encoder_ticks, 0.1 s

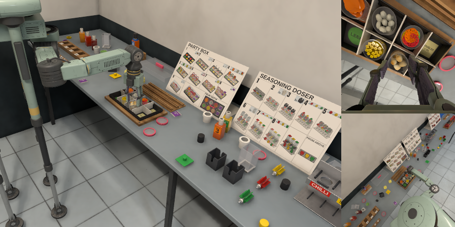R joints 101 96 -85 111 -82 92 -29, 550 -328 68, 0 0 -100, 64 -77 0, 51. Torso joints 615. Base. Camera 63 -1466 819, 44 71 -55, 87 -49 7
3200,3142,1079,3311,1110,3100,1714,51,615,0,0,2048

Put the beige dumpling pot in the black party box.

3200,3137,1072,3314,1103,3094,1715,48,615,0,0,2048
